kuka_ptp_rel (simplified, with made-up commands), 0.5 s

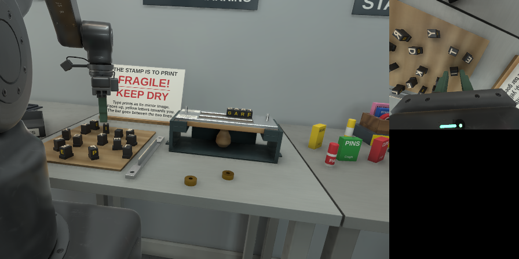R joints -20 50 82 0 48 -94, 579 121 51, -1 0 -100, 91 41 -1, 27. Torso joints 468. Base. Camera -85 -207 251, 95 8 -31, 10 -99 6

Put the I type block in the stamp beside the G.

PTP_REL {A1 0.37, A2 0.24, A3 0.22, A4 0.55, A5 -0.67, A6 -1.24}
